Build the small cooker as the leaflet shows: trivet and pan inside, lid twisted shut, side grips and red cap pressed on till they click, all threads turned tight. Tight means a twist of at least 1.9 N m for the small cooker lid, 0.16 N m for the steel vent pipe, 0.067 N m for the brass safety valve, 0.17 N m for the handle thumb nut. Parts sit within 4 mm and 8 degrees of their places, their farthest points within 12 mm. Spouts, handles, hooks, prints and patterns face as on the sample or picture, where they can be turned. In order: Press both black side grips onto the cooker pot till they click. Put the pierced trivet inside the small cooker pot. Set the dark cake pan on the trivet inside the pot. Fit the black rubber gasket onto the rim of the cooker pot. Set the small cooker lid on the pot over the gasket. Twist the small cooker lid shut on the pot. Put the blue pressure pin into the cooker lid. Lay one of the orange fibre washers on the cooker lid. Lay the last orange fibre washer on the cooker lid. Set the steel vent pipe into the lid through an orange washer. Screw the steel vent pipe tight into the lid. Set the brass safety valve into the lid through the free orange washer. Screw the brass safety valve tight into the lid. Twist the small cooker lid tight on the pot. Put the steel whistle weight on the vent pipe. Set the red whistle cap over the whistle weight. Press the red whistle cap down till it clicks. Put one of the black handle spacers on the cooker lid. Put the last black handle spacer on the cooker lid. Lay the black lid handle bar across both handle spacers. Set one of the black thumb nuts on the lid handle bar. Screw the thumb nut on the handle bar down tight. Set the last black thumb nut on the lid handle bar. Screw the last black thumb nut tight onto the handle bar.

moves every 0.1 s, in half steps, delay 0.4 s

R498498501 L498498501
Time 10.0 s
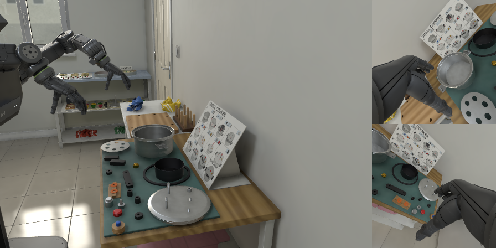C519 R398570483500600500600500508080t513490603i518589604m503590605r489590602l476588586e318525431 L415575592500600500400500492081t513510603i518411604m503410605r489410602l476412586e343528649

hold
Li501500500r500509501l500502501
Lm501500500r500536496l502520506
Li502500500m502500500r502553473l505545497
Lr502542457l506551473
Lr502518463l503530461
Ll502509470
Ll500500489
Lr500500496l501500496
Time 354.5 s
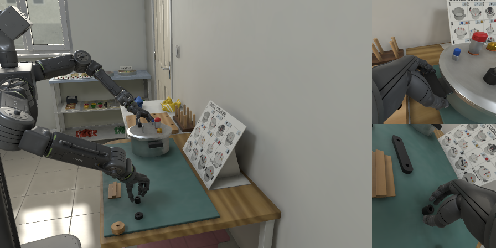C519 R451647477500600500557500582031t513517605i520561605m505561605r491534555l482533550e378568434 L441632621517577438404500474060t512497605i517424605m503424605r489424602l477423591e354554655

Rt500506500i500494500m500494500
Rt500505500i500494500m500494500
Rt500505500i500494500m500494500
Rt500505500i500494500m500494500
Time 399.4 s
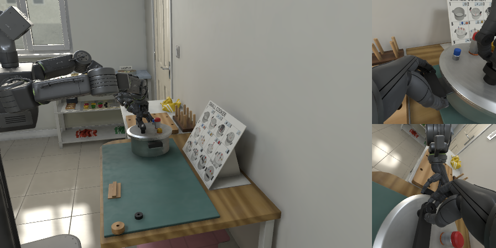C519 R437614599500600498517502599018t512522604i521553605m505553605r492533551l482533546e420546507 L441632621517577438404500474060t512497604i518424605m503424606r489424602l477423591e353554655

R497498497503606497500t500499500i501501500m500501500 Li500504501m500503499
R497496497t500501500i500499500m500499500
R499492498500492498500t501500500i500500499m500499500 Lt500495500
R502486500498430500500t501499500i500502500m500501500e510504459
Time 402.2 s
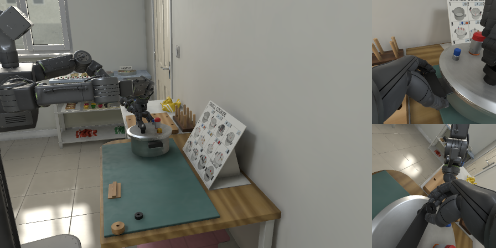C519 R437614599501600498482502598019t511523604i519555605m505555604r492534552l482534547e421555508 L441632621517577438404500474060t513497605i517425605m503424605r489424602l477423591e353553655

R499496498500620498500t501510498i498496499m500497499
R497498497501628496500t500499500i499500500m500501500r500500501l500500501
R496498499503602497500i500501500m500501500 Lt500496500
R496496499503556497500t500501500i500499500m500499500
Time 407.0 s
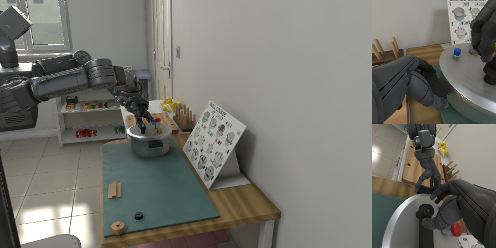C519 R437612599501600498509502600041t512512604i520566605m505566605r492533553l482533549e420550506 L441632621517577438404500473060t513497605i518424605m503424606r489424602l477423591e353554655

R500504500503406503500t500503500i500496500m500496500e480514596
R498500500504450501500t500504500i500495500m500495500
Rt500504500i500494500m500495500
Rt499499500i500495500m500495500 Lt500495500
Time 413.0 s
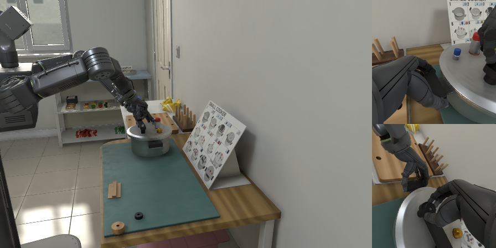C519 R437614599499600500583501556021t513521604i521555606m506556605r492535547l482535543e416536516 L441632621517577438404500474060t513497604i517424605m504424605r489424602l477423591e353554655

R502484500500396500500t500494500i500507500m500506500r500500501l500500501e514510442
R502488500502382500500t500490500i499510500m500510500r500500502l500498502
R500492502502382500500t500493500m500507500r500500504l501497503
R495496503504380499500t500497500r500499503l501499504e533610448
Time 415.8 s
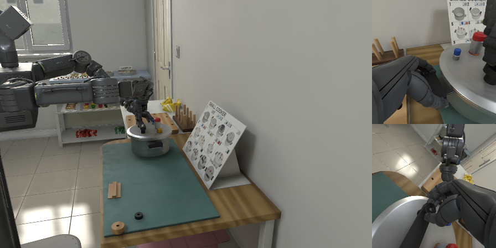C519 R437614599500600500477500597018t512522604i522552605m507555605r492534549l482533545e421558507 L441632621517577438404500473060t513497604i518424605m503424605r489424602l477423591e353554655

R500498498500564500500 Lm500503500
R500498498500564500500t506528489r500501499l500501499e483444527 Li500504501
R500498498500564500500
R500498498500564500500
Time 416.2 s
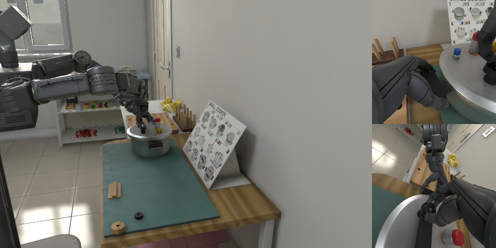C519 R437614599500600500519500598017t511522604i523551605m506555605r491535548l482534544e420547506 L441633621517577438404500474060t513497604i518424604m503424605r489424602l477423591e353554655

R499498498500564498500
R499498498500566498500
R499498498500566498500
R499498498502566500500t502516495i497491497m499492497 Lm500503501
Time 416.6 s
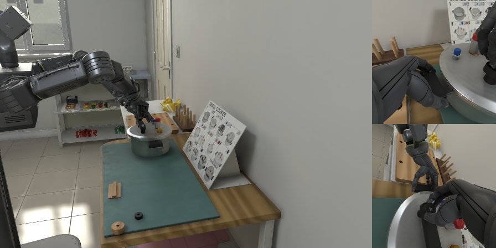C519 R437614599500600500553501585018t513522605i523552606m506554605r491535547l482535543e417538510 L441632621517577438404500474060t513497604i518424605m503424605r489424602l477423591e354554655

R497498497502564500500t500502500i500499500m500499500
R497498497500554500500t500499500i500501500m500501500
R497498497t501499500i500501500m500501500
R499494498500494500500t501500500e498496500
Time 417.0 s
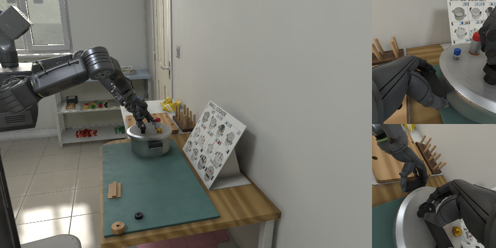C519 R437614599500600500578500563018t513522605i523552606m506554605r491535547l482535543e416536516 L441632621517577438404500474060t513497604i518424605m503424605r489424602l477423591e353554655

R502488499500440500500t501500500e507500463 Lt500494501i499504501
R502484500500398500500t500495499i500507499m500505499r500500501l500500501e514510442 Lm500502500
R502486500500382500500t500490499i500514499m500511499r500498503e518526439 Lm500502499
R500492502502380500500t499492500i498512500m499509500r500499505l501498504e525556444 Lt500494500
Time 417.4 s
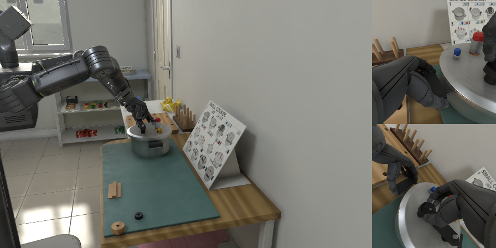C519 R437614599500600500589500545022t513520605i523554606m506557606r491535547l482535543e415536519 L441632621517577438404500474060t513497604i518424605m503424606r489424602l477423591e353554655

R495496503504380499500t500496500i497506500m499504500r500499503l501497504e533606446 Li500504500
R490500498504378499500t500503500i498498500m499498500r500500506l501498506
R491502494504372501500t500507500i499497500m500498500r500500504l500500504
R494504492503364503500t500502500i499499500m500499500r500500503 Lt500495500i500504500m501503500
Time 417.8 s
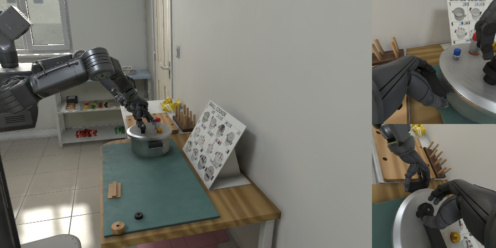C519 R437612599499600498548502588040t513512604i522565605m506565605r492534550l482534545e417539510 L441632621517577438404500473060t513497605i517424606m503424605r489424602l477423591e353554655

R499508496503358503500t500505500i500495500m500496500
R500510498503358503500i500495500e485558618
R500506500505392503500i500495500m500495500e481522607
R498502500503438503500t500503500i500495500m500496500
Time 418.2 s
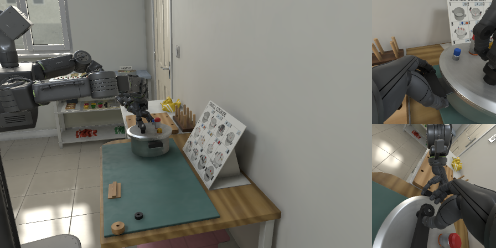C519 R436612599501600498478503597035t513516604i520564605m505564605r492534555l482533550e421558507 L441632621517577438404500473060t513497605i517424606m503424605r489424602l477423591e353554655

Rt500503500i500495500m500496500 Lm500502500
Rt500499500i500495500m500496500 Li500503500
Ri500495500m500496500
Ri500499500m500495500
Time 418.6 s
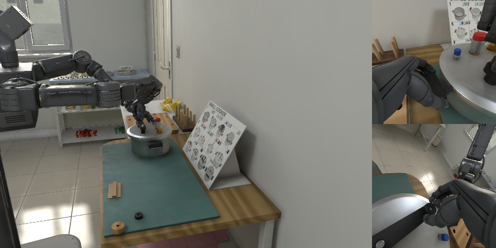C519 R437614599499600500423499564026t513519604i520558605m505559605r492534555l482533550e419565522 L441633621517577438404500474060t513497605i518425605m504425605r489424602l477423591e353554655

R499498498500508498500t500510498i499495498m500497498r500500499l500500499 Lm499502500
R499498498500526498500t501521494i498490496m500493496r500500498l500500498
R497498495500546500500t502525492i498487495m500490495r500500497l501500498
R497498497500558500500t503518495i498489497m500492497l501500498
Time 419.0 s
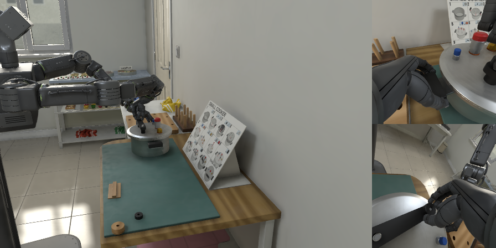C519 R437614599499600500421499561023t513518604i520555606m505555605r492534555l482533550e419564524 L441632621517577438404500473060t513497605i518424605m504424605r489424602l477423591e353554655

R497498497500562500500t504519495m499491497r500500498l501500498
R497496497500564500500t505521493i498488496m499490496r500500498e506478448
R497498497502564500500t506524491i498486495m499489495r500500498l500500498
R498498500502564500500t506525491m500488495r500500498 Lt500495500
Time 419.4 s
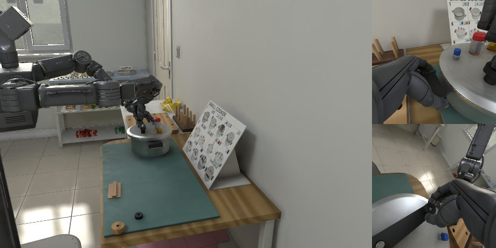C519 R437614599500600500435500576019t511522604i520554605m506555604r492534553l482533548e421564517 L441632621517577438404500474060t513497605i518424605m503424605r489424602l477423591e353554655

R499498498502564500500r500500498l500500498e499460469 Lm501502500
R499498498500564500500t507523491m499489495r500500498
R499498498500564500500t508524491r500501498l500501498
R499498498500564500500t508525491m499488495
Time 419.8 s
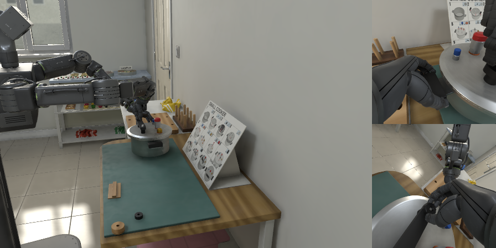C519 R437614599500600500472500596018t510522604i521553605m506554604r492533550l482533546e421560509 L441632621517577438404500474060t513497604i518424605m503424605r489424602l477423591e353554655

R498496500502564500500t509525491i497486495e485428513
R500496500500564500500r500501499l500501499 Li500504500
R500496500500560500500e482438527
R498500500500498500500
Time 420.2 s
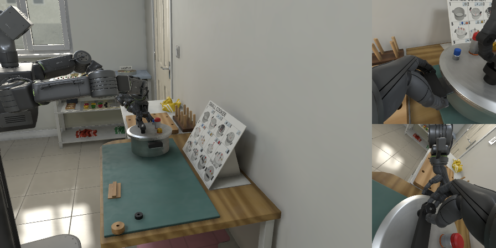C519 R437614599500600500508500600018t510523604i521553605m505555605r492534548l482534544e421551506 L441632621517577438404500474060t513497604i518424605m504424605r489424602l477423591e353554655

hold
Rt507525490m499487494r499501500 Lm499503499
hold
R499498498
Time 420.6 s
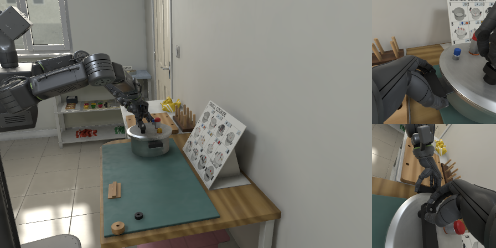C519 R436614599500600499527501596017t512523604i520551605m505555605r492535547l482535543e418541508 L441632621517576438404500474060t513497604i518424605m504424605r489424602l477423591e354554655

Lm500503500
R499498498500506500500
R499498498500512500500
R499498498500518500500
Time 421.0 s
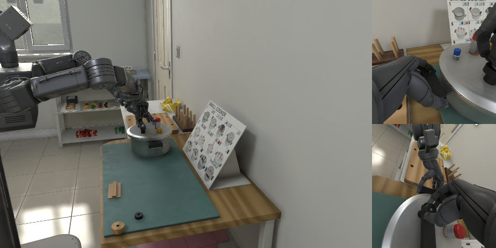C519 R437614599500600500521500598017t514523604i520552605m504554604r491536547l482535543e419544507 L441632621517577438404500474060t513497604i518424605m503424605r489424602l477423591e353554655

R499498498500520500500
R500498498500516500500
Lt500494500
R500498498 Lt500494501m501503501
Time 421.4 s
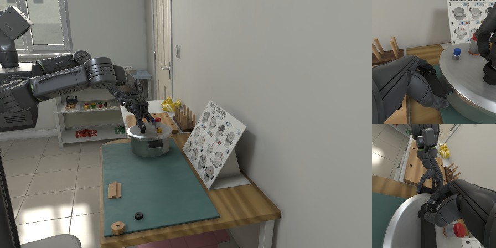C519 R437614599500600500525500597017t513523604i520552605m504555604r491536547l482535543e419543508 L441632621517577438404500474060t513497604i518424605m503424605r489424602l477423591e353554655

hold
hold
Lm500503500
Rt504517495i498492497m500491497
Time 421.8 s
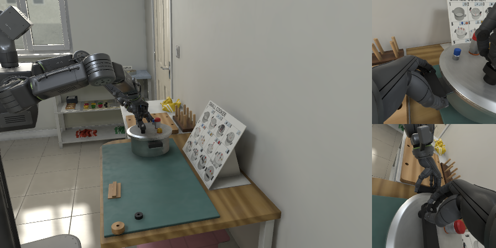C519 R436614599500600500531500595017t512523604i520552605m504555605r491536547l482535543e418541508 L441632621517577438404500474060t513497604i518424605m503424605r489424602l477423591e353554655

Rt501504499i500498499m500498499
Rt500499500i500501500m500501500
Rt501499500i500501500m500501500 Lt500495500i500505501m500503499
Rt501499500i500502500m500502500
Rt500498500i500502500m500502500
Rt500494500i500509500m500506500r500500501l500500501 Lt500495500
Ri499510500r500499504l501498502
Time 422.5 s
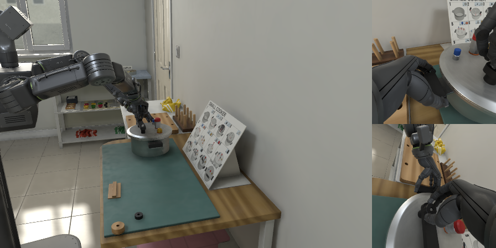C519 R437614599500600500532500595022t512521604i521554605m505557605r491536547l482535543e418541509 L441632621517577438404500474060t513497605i518424605m504424605r489424602l477423591e354553655

Ri499506500r500499503l500498504 Lt500496500
Rt500499500m501501500r500499505l500499503
Rr500499504 Li499504500
Rr500499504l501500501 Lm499503500
Rr500500502l501500501
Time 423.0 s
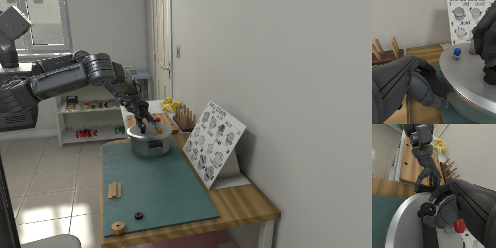C519 R437614599500600500532500595034t512515604i520563605m505563605r491535550l482534544e418541508 L441632621517577438404500474060t513497605i518424606m504424605r489424602l477423591e353554655

Rl501500501
Rr500500501l500500501 Li500504500m500503500
Rl500500501
Rt501499500i500501500m500502500l500500501
